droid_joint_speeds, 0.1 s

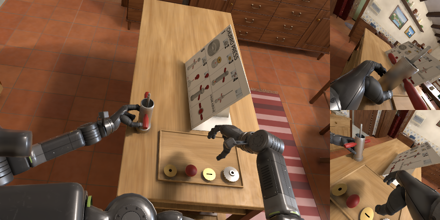R joints 103 113 -106 100 108 -54 -21, 302 -559 133, 0 20 -98, 100 7 1, 70, tips 15 5 125, 23 90 126, 6 90 125, -10 40 66, -21 39 59. L joints 43 -12 -70 55 -6 -6 125, 476 -323 64, -8 -97 -23, -100 8 0, 43, tips 14 -17 124, 24 -75 125, 6 -75 125, -10 -43 56, -22 -42 51. Torso joints 340. Base. Camera -114 -191 888, 59 -21 -78, -12 -98 17

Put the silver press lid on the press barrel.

[0.26, -0.02, -0.34, -0.87, 0.60, -0.56, -2.13, 0.26, 0.000, 0.000, 0.000, 0.000, 0.000, 0.000, 0.000, 0.000, 0.000, 0.000, 0.000, 0.000, 0.000, 0.000, 0.000, 0.00, 0.00, 0.00, 0.00, 0.00, 0.00, 0.00, 0.71, 0.000, 0.000, 0.000, 0.000, 0.000, 0.000, 0.000, 0.000, 0.000, 0.000, 0.000, 0.000, 0.000, 0.000, 0.000, 0.001, 0.000, 0.000, 0.00]
